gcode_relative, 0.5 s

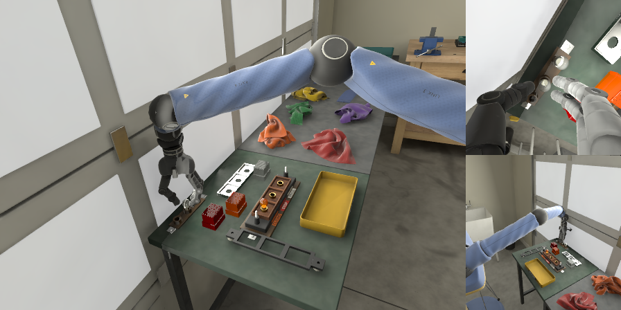R 980 21 859, 0 -1 -100, -81 -59 0, 32, tips 0 -28 177, 15 27 178, -15 26 178. Base. Camera 373 521 1465, 52 -68 -51, -82 -57 -9

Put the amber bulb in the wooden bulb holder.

G91 G1 X-40.5 Y-19.1 Z82.2 A0.0 B0.1 C-13.5 S32.2
